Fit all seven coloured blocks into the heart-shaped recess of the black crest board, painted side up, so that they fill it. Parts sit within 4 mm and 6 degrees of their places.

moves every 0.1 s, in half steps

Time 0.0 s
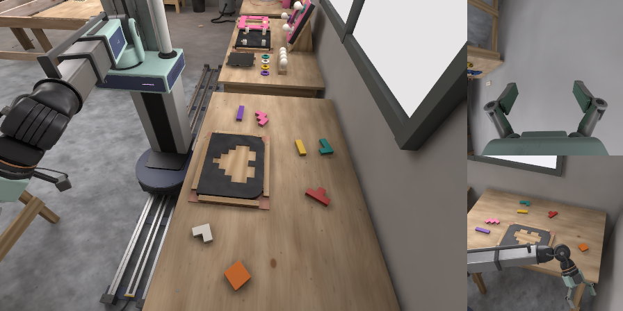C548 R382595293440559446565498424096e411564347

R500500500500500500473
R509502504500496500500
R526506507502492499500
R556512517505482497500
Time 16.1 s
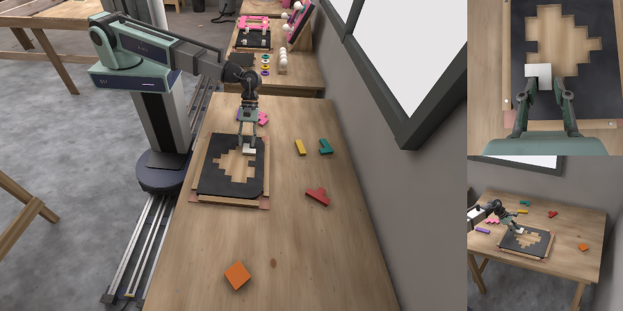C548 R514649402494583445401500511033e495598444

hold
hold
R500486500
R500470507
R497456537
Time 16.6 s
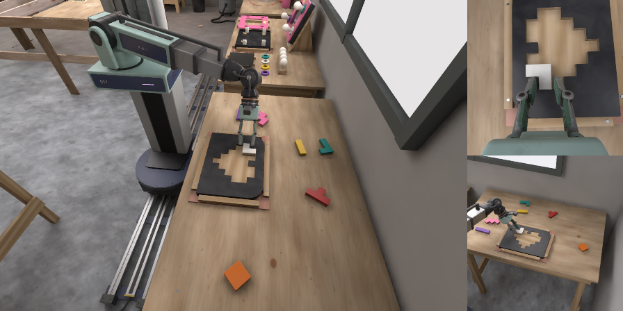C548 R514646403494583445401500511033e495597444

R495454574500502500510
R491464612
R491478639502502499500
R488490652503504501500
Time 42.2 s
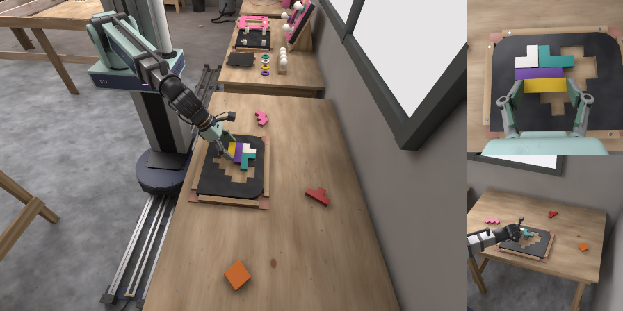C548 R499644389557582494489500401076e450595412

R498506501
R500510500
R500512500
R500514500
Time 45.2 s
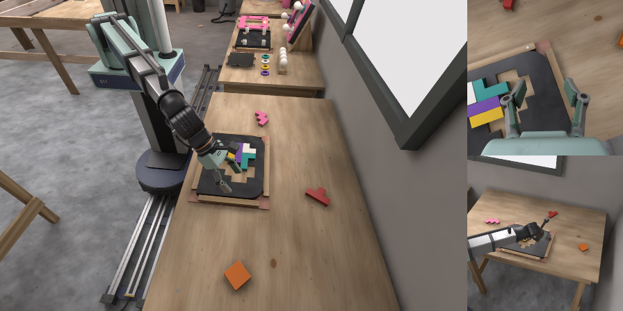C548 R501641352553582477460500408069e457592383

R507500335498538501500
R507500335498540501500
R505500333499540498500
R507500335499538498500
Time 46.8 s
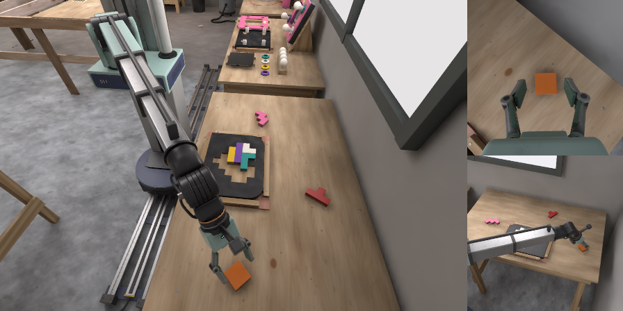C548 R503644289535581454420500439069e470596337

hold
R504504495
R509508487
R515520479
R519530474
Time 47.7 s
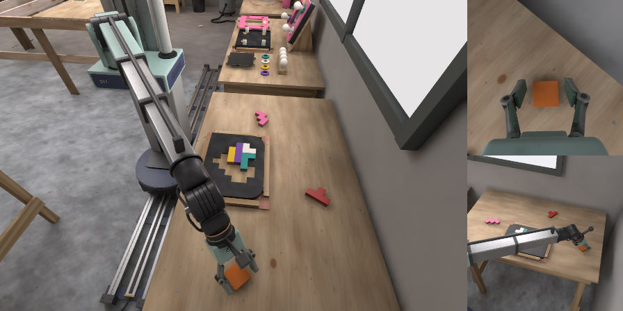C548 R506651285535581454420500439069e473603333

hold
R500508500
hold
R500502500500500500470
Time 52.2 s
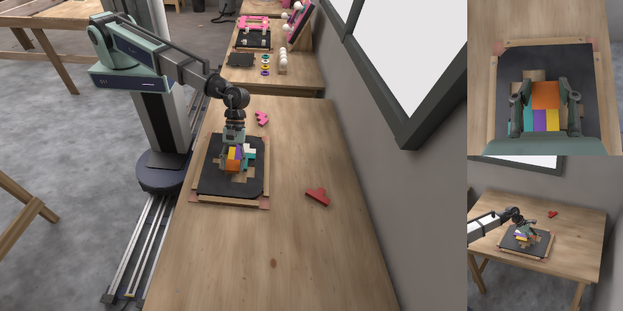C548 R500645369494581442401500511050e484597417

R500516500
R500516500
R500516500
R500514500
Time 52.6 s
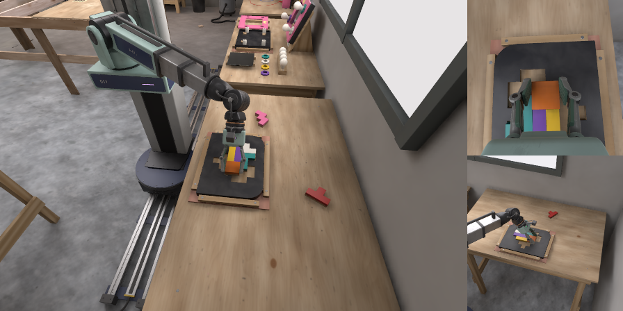C548 R500648369494581442401500511050e484599417

hold
hold
hold
R500500500500500500510
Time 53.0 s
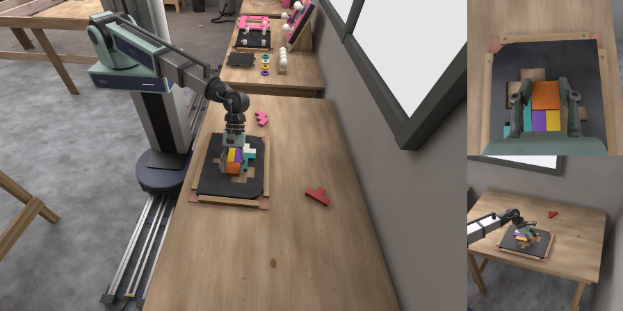C548 R500649369494581442401500511050e484600417

R500500500500500500509
hold
hold
hold
hold
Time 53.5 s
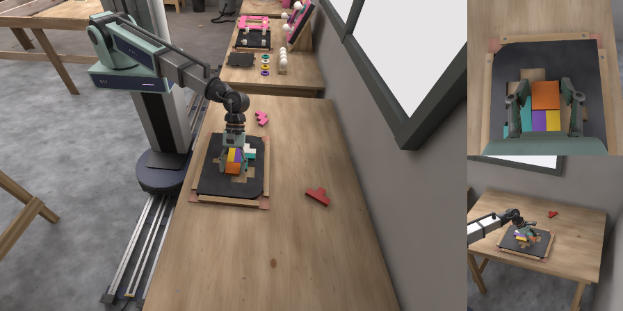C548 R500649369494581442401500511059e484600417

R500482500
R508466497500502500500
R539452490500508500500
R578452481500516500536
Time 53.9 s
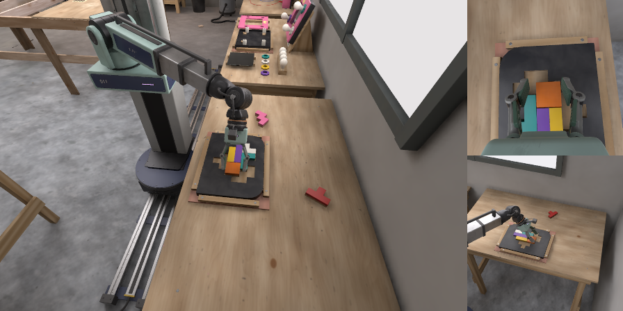C548 R503644369493581442401500513059e486596417

R618464470498526501500
R645478463498530501500
R658490461500534500500
R662496461500534500500
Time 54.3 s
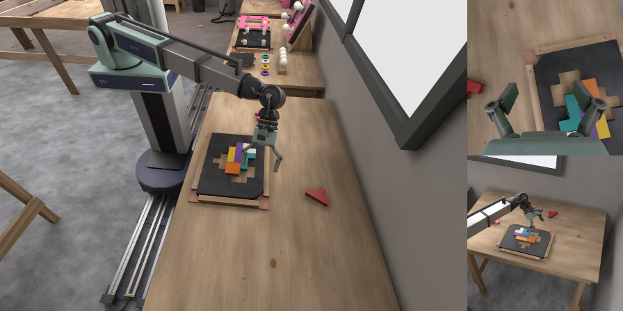C548 R522641364484581444404500527095e510593409

R664500460500534500500
R664500460500534500500
R664500460500534500500
R661500462500534500500
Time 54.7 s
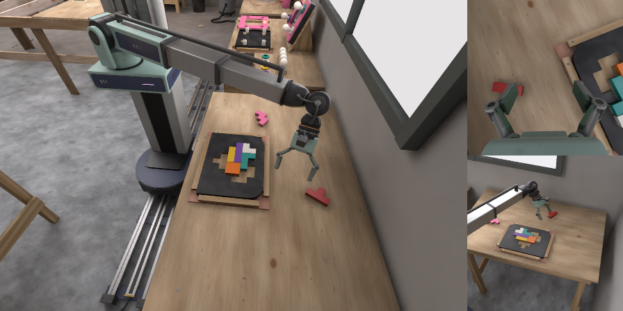C548 R552640356472581448412500547095e542593400

R647504463500530500500
R627510469500526500500
R595516478500520500500
R561520485500514500500
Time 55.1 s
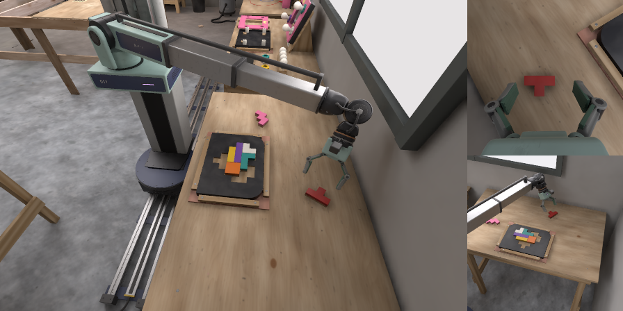C548 R572642352465581453420500559095e568594391

R533518493
R514514496
R504510500
R502508499
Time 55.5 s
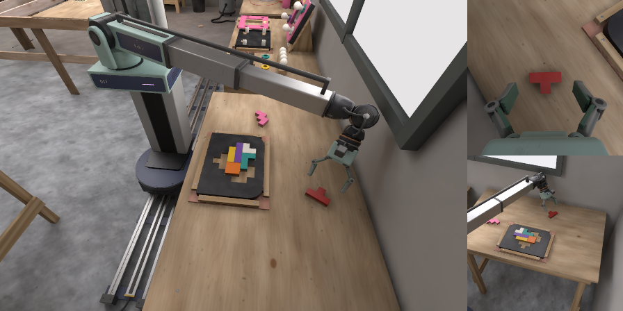C548 R574644351464581454421500561095e573596389

hold
hold
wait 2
R495502496
R491508489
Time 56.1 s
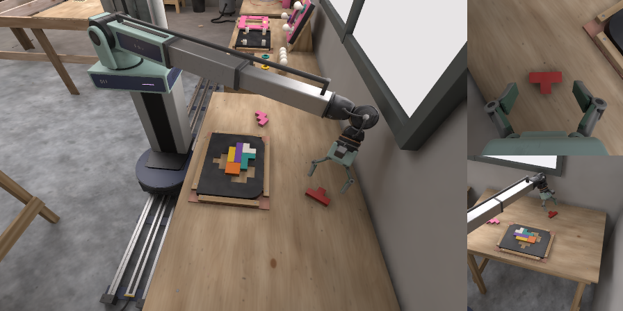C548 R574645351464581454421500561095e573597389

R484520479
R481532474
R484542479500502500500
R490544488
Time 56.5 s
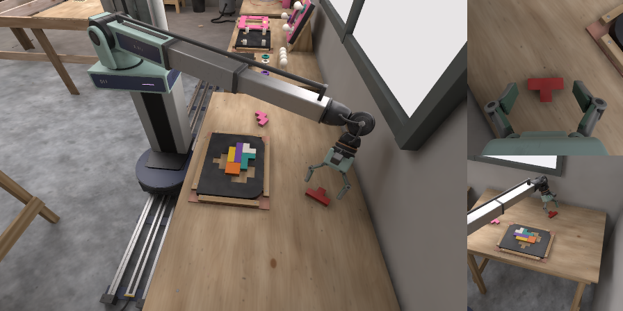C548 R572649347464581454421500561095e571601386

R495538496
R499530498
hold
R500508500
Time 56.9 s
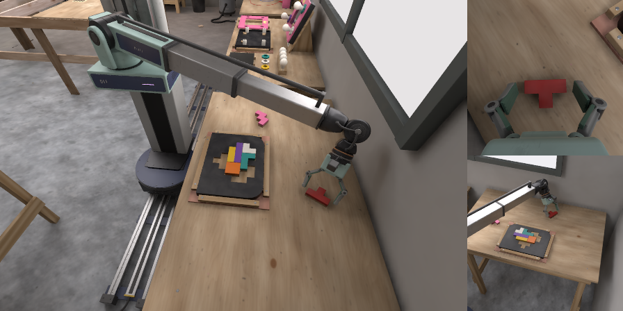C548 R571654347464581454421500562095e570606385

hold
R500500500500500500470
R500500500
hold
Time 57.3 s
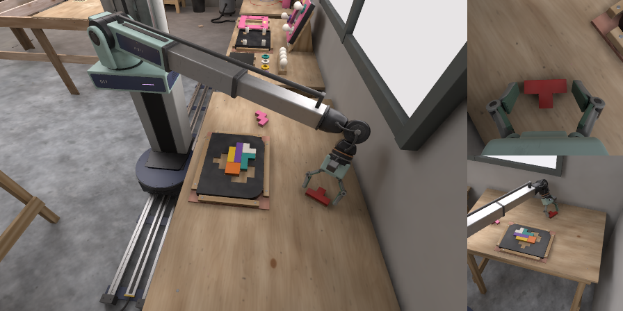C548 R571655347464581454421500562085e570606385

hold
hold
hold
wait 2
R500484500
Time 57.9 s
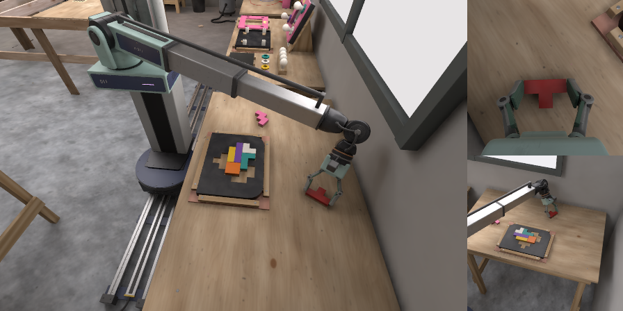C548 R571655347464581454421500562076e570606385

R497464502500496500500
R479438508500484500500
R455426519500466500500
R426436533500444500500
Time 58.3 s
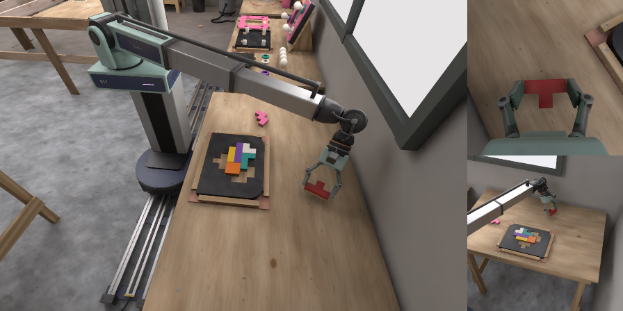C548 R567646348469581451415500553076e566599388

R404456542499428498500
R391478548499416498500
R387490550500412500500
R386496551498410501500
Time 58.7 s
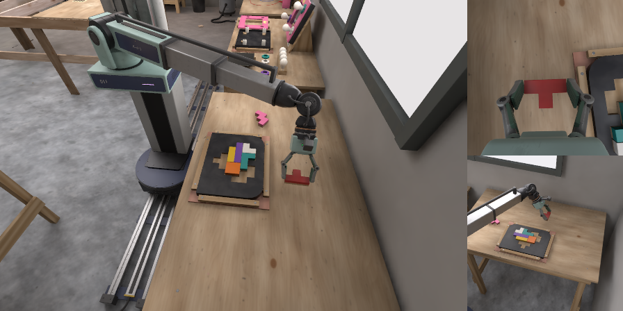C548 R550642356494581442400500510076e536594400

R387498553500412500500
R385500554500412500500
R385498554500412500500
R385498554499410498500
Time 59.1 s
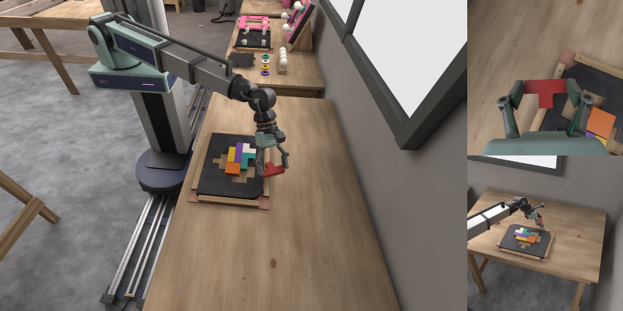C548 R532642364522582447408500462076e503593409

R383498555499410498500
R383498555499410498500
R384498557498410501500
R384498557498410501500
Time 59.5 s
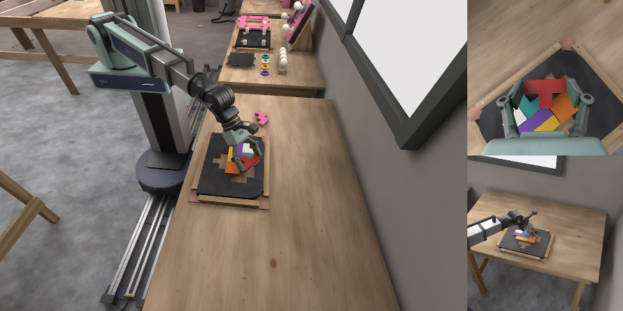C548 R513642373545581464437500422076e472593411

R388500555498412501500
R397502551499418498500
R410502545499428498500
R433506536499444498500
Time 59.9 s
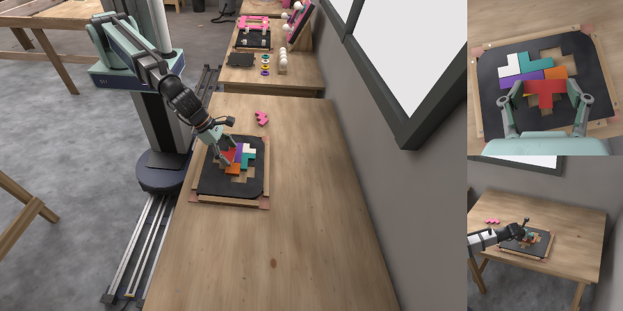C548 R497642381557581486476500403076e450593409

R452508526500462500500
R474510514500478500500
R487510506
R496508500
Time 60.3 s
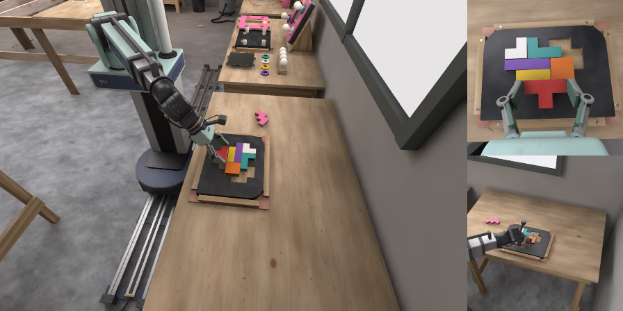C548 R492643384558581493488500401076e444594407

R498508501
hold
hold
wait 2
R500502500
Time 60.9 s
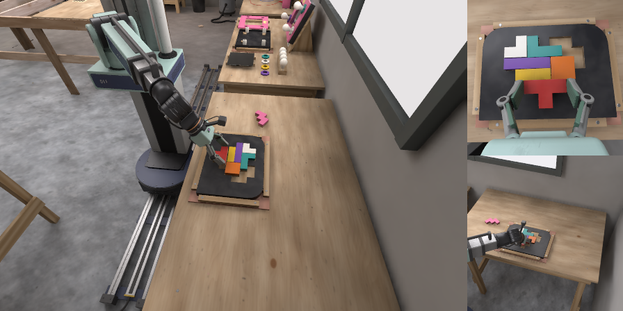C548 R492644384558581493489500401076e444595407

R500506500
R500510500
R500512500
R500514500
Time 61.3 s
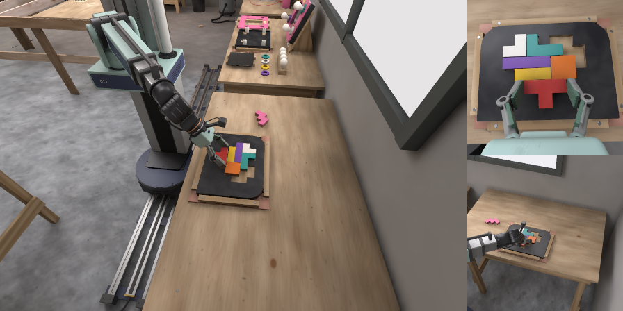C548 R492646384558581493489500401076e444596407

R500514500
R500514500
R500514500
R500514500
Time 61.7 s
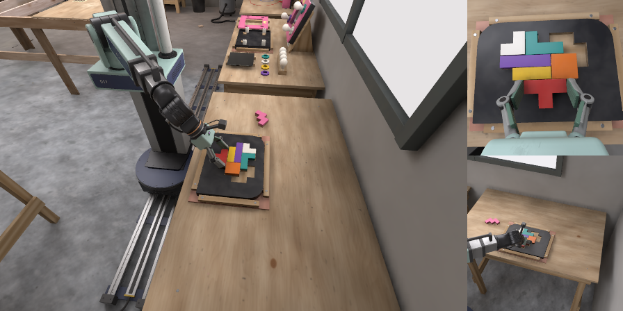C548 R492648384558581493489500401076e444598407

R500516500501500502500
R500516500
R500512500
hold
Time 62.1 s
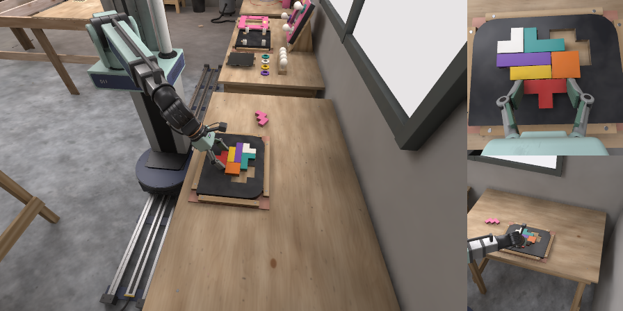C548 R492650384558581494489500401076e444600407

hold
R500502500500500500510
R500502500500500500509
hold
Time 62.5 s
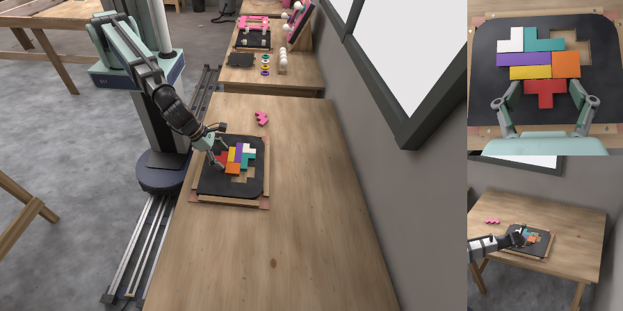C548 R492651384558581494489500401086e444600407

hold
hold
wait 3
R500482500
R503466505
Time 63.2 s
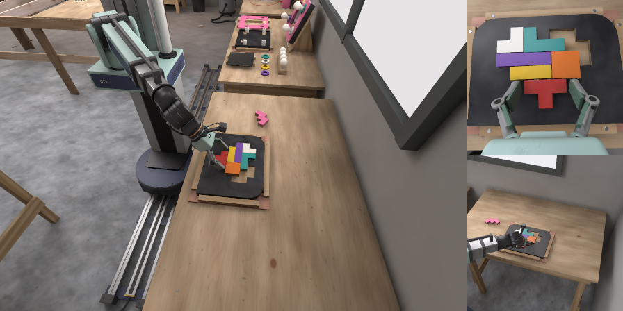C548 R492650384558581494489500401085e444600407

R519450530500508500500
R538446564500516500484
R559456597501524502500
R574474621501530502500
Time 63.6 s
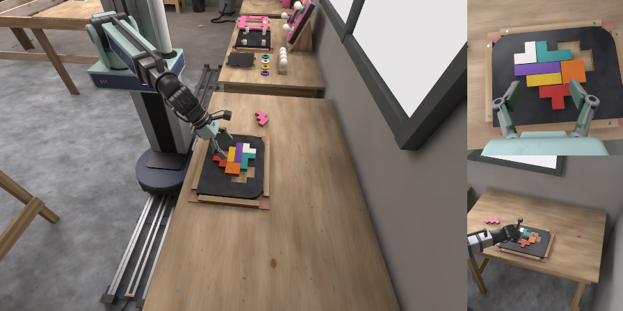C548 R497642392557582490482500402081e448593416

R585488633501534502500
R588496638500534500500
R589498640500536500500
R587498641500536500500
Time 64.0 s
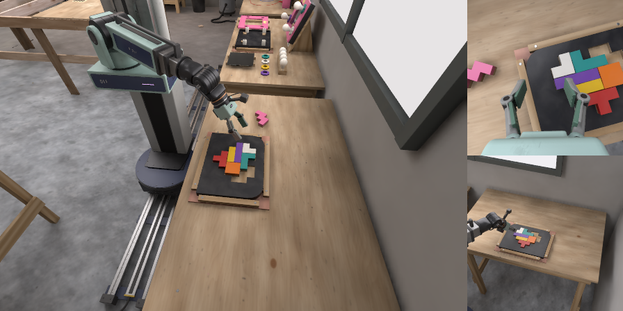C548 R510641413553582479464500407069e460591439

R587498641500536500500
R585498638502534499500
R578502626503532501500
R569504608503528501500
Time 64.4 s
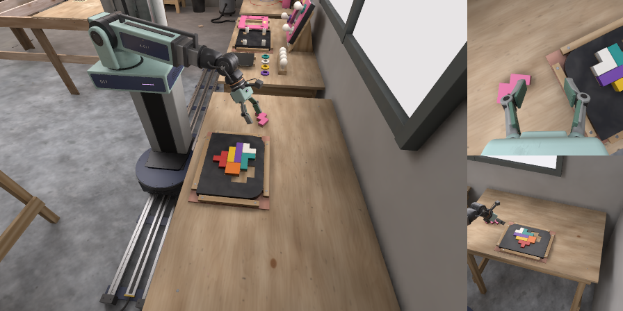C548 R524641435547583470447499415069e474591461

R551508581502520499500
R535512556502514499500
R518514531
R509512514
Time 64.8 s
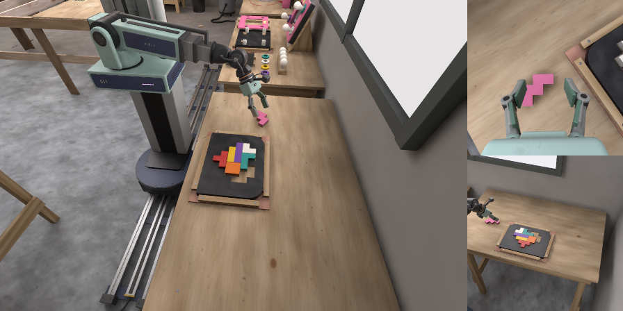C548 R531642446544583466439500421069e482593472

R503508505
R501506502
hold
hold
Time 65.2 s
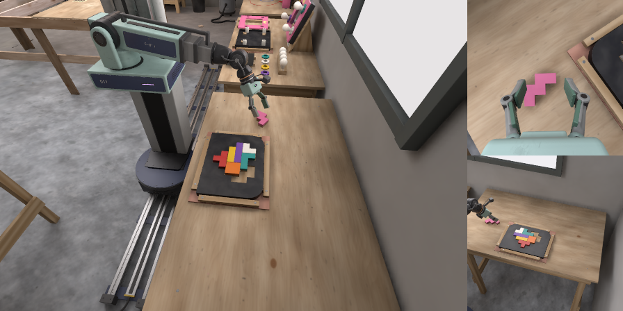C548 R531644447544583466438500421069e482594472

hold
R504504495
R511508491
R519520485
R524532482
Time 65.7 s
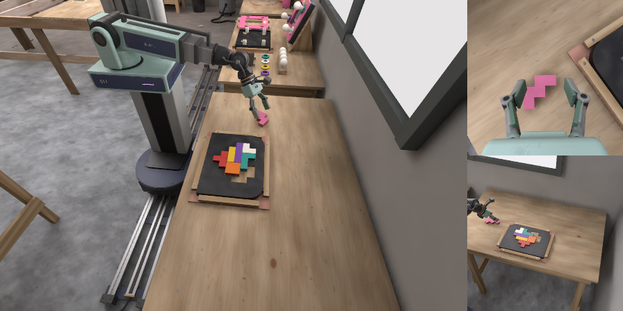C548 R532644446544583466438500421069e484595471

R521542484
R514546491
R505538497
R502528499
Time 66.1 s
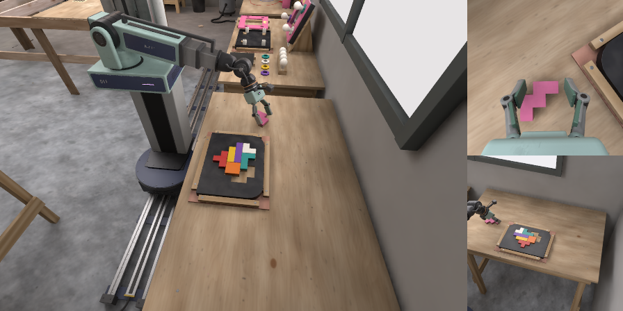C548 R536652444544583466438500421069e486600469

R500516500
R500508500
hold
R500502500500500500470
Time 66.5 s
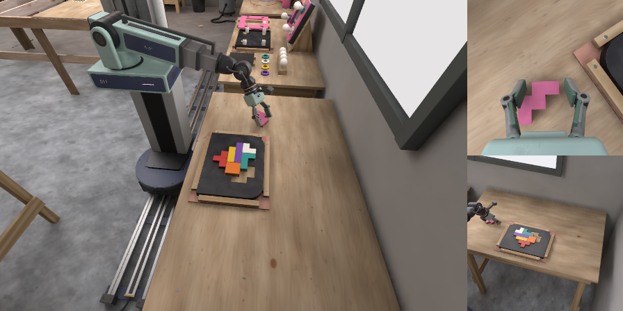C548 R536654444544583466438500421069e487602469

hold
R500500500
hold
hold
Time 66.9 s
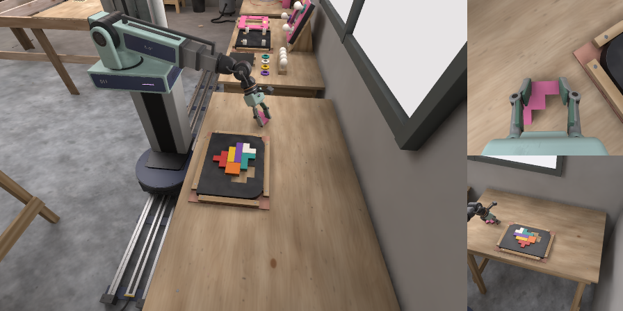C548 R536654444544583466438500421050e487602469

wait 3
R500484500
R498464497500502500500
R491438475500510500500
R480424446500520500500
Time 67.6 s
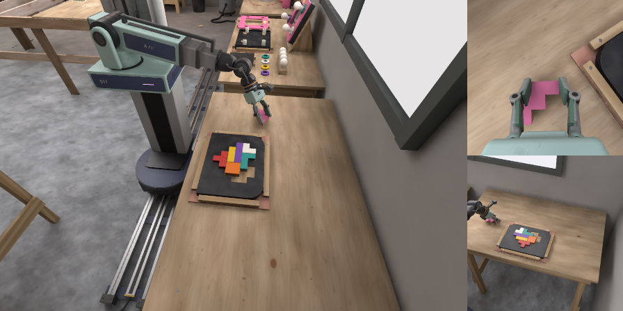C548 R535649443544583465437500422050e486598469

R467436407500532500500
R456458374500544500500
R449480352500552500500
R444492344498556501500
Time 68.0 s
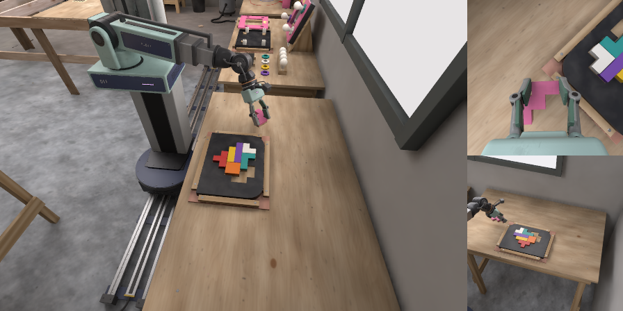C548 R529641426535583457423501437050e485591458

R441498341498558501500
R441498341498558501500
R441500341498558501500
R444500341498558501500
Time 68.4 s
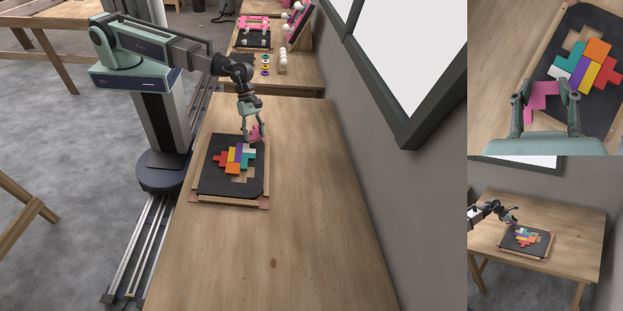C548 R520641400520583448407500464050e486591441

R443500342498558501500
R445500346500556500500
R448502358500552500500
R455504377500546500500
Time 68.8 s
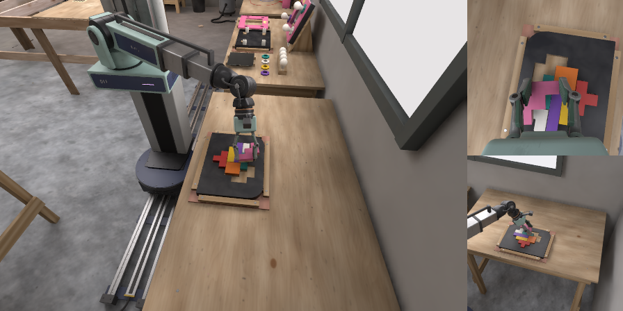C548 R512641378505583445400500491050e489591421

R465506408498534501500
R476508437498524501500
R486510464
R494510483
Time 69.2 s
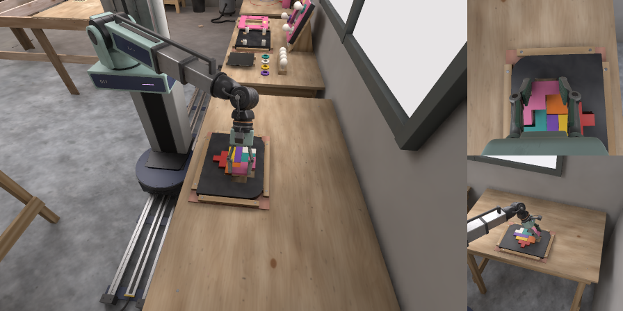C548 R507642363494583445400500510050e490593410

R498508494
R499506498
R500504500
hold
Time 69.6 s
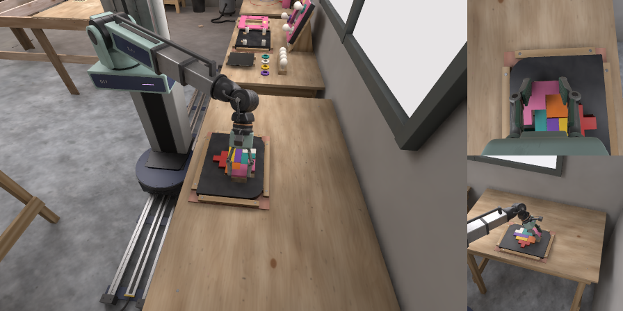C548 R506643362493583445401500511050e490594409

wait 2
R500502500
R500506500
R500510500
R500512500
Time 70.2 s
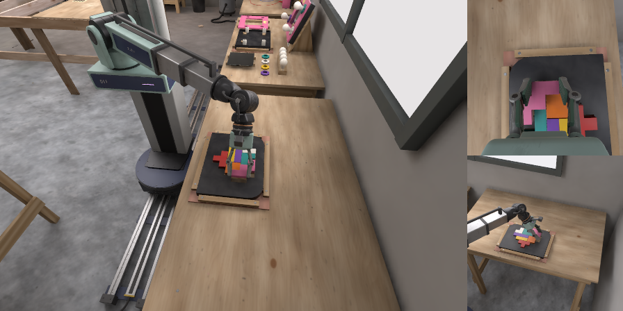C548 R506644362494583445401500511050e490594409

R500514500
R500514500
R500516500
R500516500
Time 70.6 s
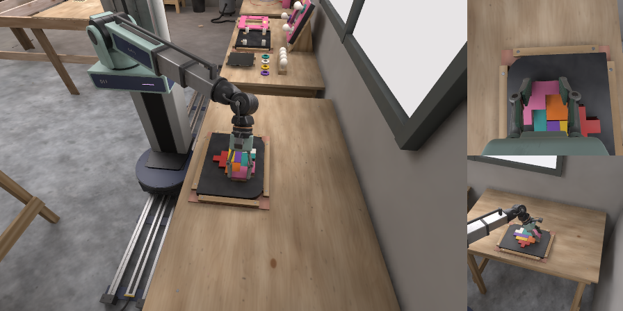C548 R506646362494583445401500511050e490596409

R500516500
R500514500
R500514500
R500510500
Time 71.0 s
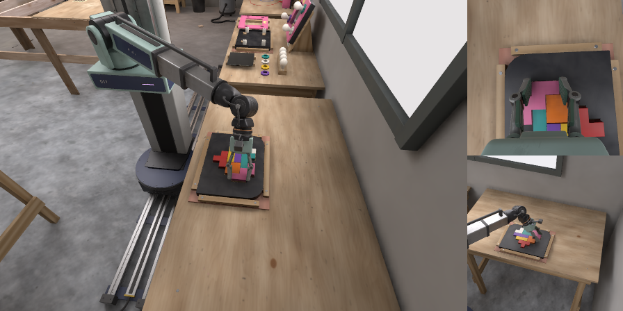C548 R506649362493583445401500511050e490599409

hold
hold
hold
R500502500500500500510
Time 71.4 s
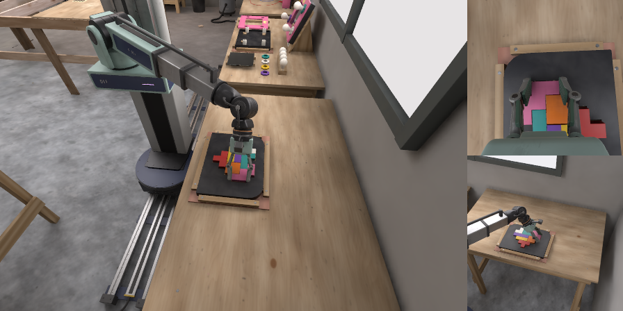C548 R506650362494583445401500511050e490599409

R500502500500500500509
hold
hold
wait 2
R500482500
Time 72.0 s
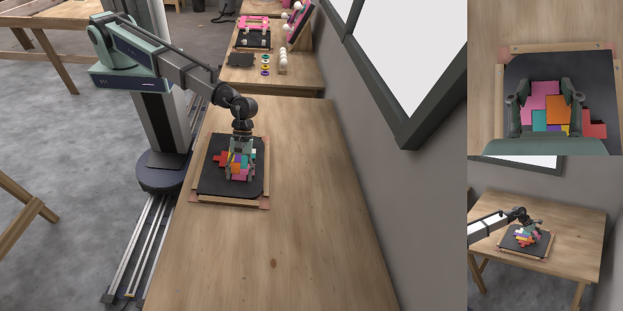C548 R506650362494583445401500511059e490599409

R501460502
R500424514
R500396533500500500537
R501384568
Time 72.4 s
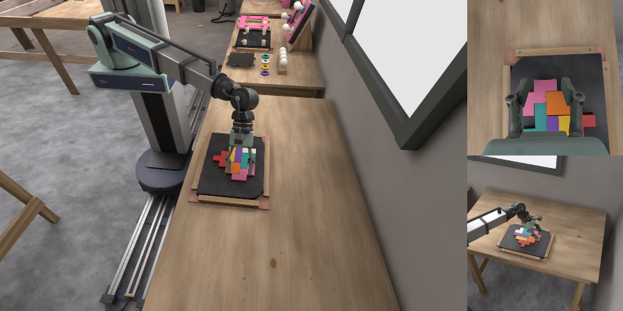C548 R506642363494583445401500511059e490591410

R502386600
R503404628
R502420641
R501442639
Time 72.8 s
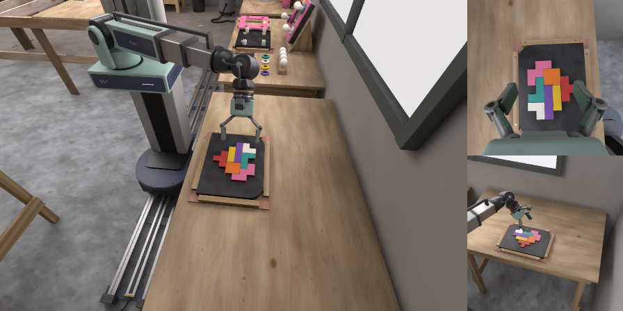C548 R507623382494583445401500511096e489577427

R500458628
R501472599
R502484570
R501492539
